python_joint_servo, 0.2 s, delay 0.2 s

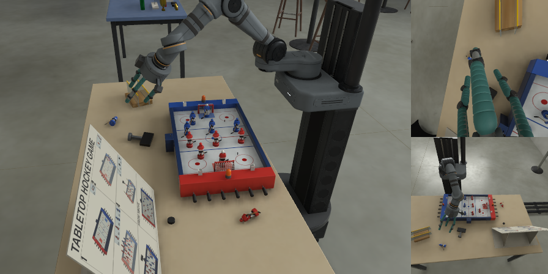R joints 3 -22 40 88 -64 47 80, 759 8 139, 50 -38 -78, -60 -80 1, 80. Torso joints 708. Base. Camera 728 1236 739, -17 -82 -55, -98 19 1
arm.servo_j([0.060, -0.376, 0.690, 1.539, -1.122, 0.826, 1.388])
arm.gripper.move(0.080)
torso.move(0.708)
base.move(0.000, 0.000, 0.000)

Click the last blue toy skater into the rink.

arm.servo_j([0.109, -0.386, 0.776, 1.525, -1.332, 0.678, 1.358])
